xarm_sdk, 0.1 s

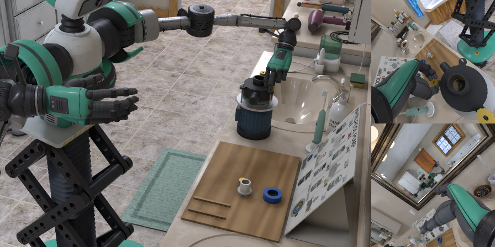R 425 -333 585, 31 95 -4, 95 -31 6, 96, tips 15 -12 123, 21 106 124, 4 106 125, -13 107 122, -28 104 102. L 460 542 228, -1 0 -100, -4 100 0, 17, tips 15 -32 124, 24 -63 125, 6 -65 125, -10 -43 56, -22 -41 51. Base. Camera 1015 -1106 1077, -41 75 -51, 87 50 4
right.set_servo_cartesian([425.5, -333.3, 585.3, 123.7, -85.6, 128.4])
right.set_gripper_position(850)
right.move_thumb(14.9, -12.0, 123.1)
right.move_index(21.1, 105.6, 124.2)
right.move_middle(3.9, 106.3, 125.3)
right.move_ring(-12.5, 106.7, 121.6)
right.move_little(-28.1, 104.4, 102.2)
left.set_servo_cartesian([460.1, 541.7, 227.6, -180.0, -0.5, -177.8])
left.set_gripper_position(153)
left.move_thumb(15.3, -31.8, 123.8)
left.move_index(23.8, -62.9, 124.9)
left.move_middle(5.8, -65.3, 124.6)
left.move_ring(-9.8, -42.8, 55.7)
left.move_little(-21.6, -41.4, 50.8)
base.move(0.0, 0.0, 0.0)

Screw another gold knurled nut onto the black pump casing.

right.set_servo_cartesian([425.8, -333.8, 584.9, 123.6, -85.6, 128.4])
left.set_servo_cartesian([461.1, 539.6, 228.4, -180.0, -0.5, -172.8])
left.set_gripper_position(147)
left.move_thumb(15.3, -30.8, 123.8)
left.move_index(23.8, -63.9, 124.9)
left.move_middle(5.8, -66.3, 124.6)
left.move_ring(-9.9, -43.0, 55.3)
left.move_little(-21.3, -41.4, 50.9)
base.move(0.0, 0.1, 0.0)
